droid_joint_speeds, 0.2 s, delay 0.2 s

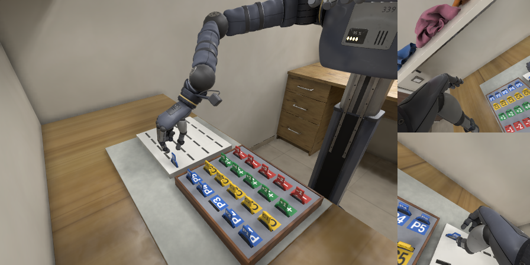R joints 79 41 -101 83 43 -53 75, 666 -241 955, 5 0 -100, 98 -18 5, 9, tips 15 30 124, 15 64 125, 6 43 74, -10 40 66, -21 39 59. L joints 102 25 -66 90 67 -102 58, 580 81 1328, 0 0 -100, -100 0 0, 96, tips 15 12 123, 21 -106 124, 4 -106 125, -13 -107 122, -28 -104 102. Torso joints 799. Base. Camera 917 211 1325, -52 -67 -53, -78 63 -3

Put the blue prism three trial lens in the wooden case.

[0.00, 0.00, 0.00, 0.00, -0.01, 0.00, 0.01, 0.91, 0.000, 0.000, 0.000, 0.000, 0.000, 0.000, 0.000, 0.000, 0.000, 0.000, 0.000, 0.000, 0.000, 0.000, 0.000, 0.00, 0.00, 0.00, 0.00, 0.00, 0.00, 0.00, 0.00, 0.000, 0.000, 0.000, 0.000, 0.000, 0.000, 0.000, 0.000, 0.000, 0.000, 0.000, 0.000, 0.000, 0.000, 0.000, 0.000, 0.000, 0.000, 0.00]
